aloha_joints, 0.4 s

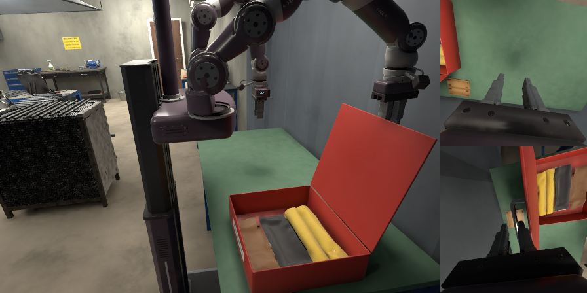R joints 9 47 -6 86 1 49 -101, 552 -263 392, 5 1 -100, -100 -2 -5, 22. L joints 3 6 42 121 -3 12 -1, 304 205 308, -1 1 -100, 0 100 1, 40. Torso joints 978. Base. Camera 18 -867 631, 9 91 -40, 99 -12 -4
[0.059, 0.101, 0.733, 2.109, -0.045, 0.208, -0.018, 0.43, 0.158, 0.827, -0.102, 1.504, 0.021, 0.859, -1.764, 0.23, 0.978, 0.000, 0.000, 0.000]

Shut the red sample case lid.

[0.059, 0.100, 0.733, 2.110, -0.045, 0.207, -0.018, 0.43, 0.165, 0.765, -0.082, 1.588, 0.022, 0.818, -1.773, 0.23, 0.978, 0.000, 0.000, 0.000]
